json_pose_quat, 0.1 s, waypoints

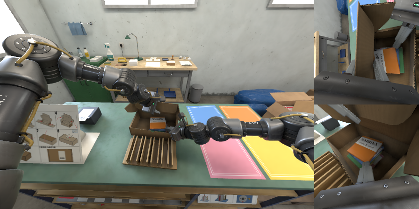R 543 -12 60, 51 66 -56, 79 -61 1, 0. L 609 44 163, 51 -41 -76, -75 23 -63, 41. Base. Head 6 38. Camera 130 7 563, 79 8 -61, 10 -99 0
{"right": {"position": [0.543, -0.012, 0.060], "rotation": [0.205, -0.791, -0.393, -0.422], "gripper": 0.000}, "left": {"position": [0.609, 0.044, 0.163], "rotation": [0.101, -0.522, 0.778, -0.334], "gripper": 0.041}, "base": [0.000, 0.000, 0.000], "head": [0.104, 0.664]}

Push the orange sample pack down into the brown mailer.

{"right": {"position": [0.548, -0.012, 0.057], "rotation": [0.209, -0.791, -0.395, -0.419]}, "left": {"position": [0.617, 0.042, 0.161], "rotation": [0.087, -0.530, 0.773, -0.336], "gripper": 0.034}, "head": [0.111, 0.666]}
